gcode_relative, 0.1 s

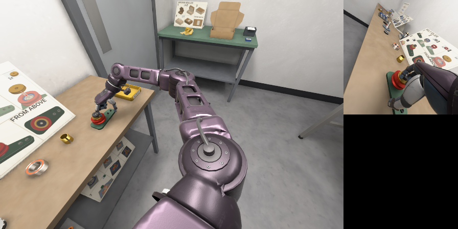R 553 -260 57, 6 13 -99, 45 88 14, 36, tips 13 6 105, 16 71 105, 5 37 62, -8 34 55, -18 33 50. Base. Camera 89 -70 480, 34 -58 -74, -86 -51 0

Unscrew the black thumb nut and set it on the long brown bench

G91 G1 X6.1 Y-0.8 Z-0.4 A0.0 B0.0 C0.0 S34.7
M100 (index) -1.3 0.2 0.2
